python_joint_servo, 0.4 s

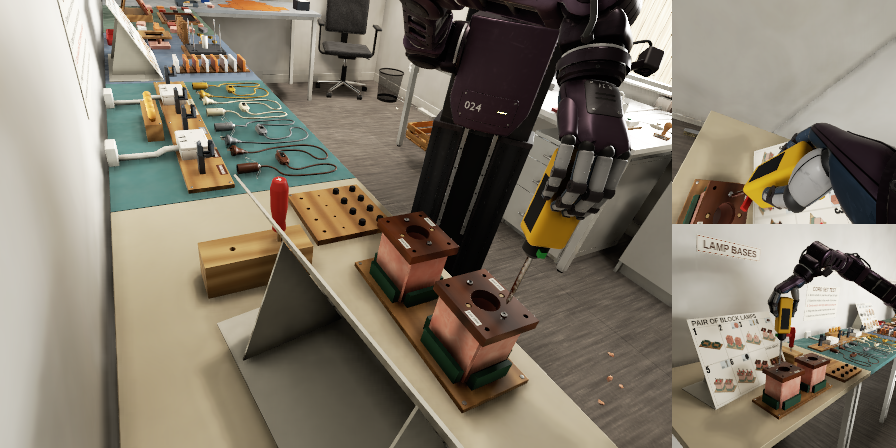R joints 116 -1 -106 63 94 -63 45, 588 126 320, 0 -4 -100, 93 36 -2, 36, tips 14 15 105, 18 64 106, 3 64 106, -11 63 101, -23 60 92. Torso joints 631. Base. Camera 1044 30 519, -77 -29 -57, -41 90 10
arm.servo_j([2.031, -0.023, -1.845, 1.097, 1.647, -1.097, 0.782])
arm.gripper.move(0.036)
arm.move_thumb(0.014, 0.015, 0.105)
arm.move_index(0.018, 0.064, 0.106)
arm.move_middle(0.003, 0.064, 0.106)
arm.move_ring(-0.011, 0.063, 0.101)
arm.move_little(-0.023, 0.060, 0.092)
torso.move(0.631)
base.move(0.000, 0.000, 0.000)

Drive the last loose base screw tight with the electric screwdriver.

arm.servo_j([2.020, -0.048, -1.852, 1.064, 1.639, -1.103, 0.792])
arm.gripper.move(0.021)
arm.move_thumb(0.013, 0.045, 0.096)
arm.move_index(0.017, 0.048, 0.102)
arm.move_middle(0.004, 0.055, 0.103)
arm.move_ring(-0.011, 0.057, 0.100)
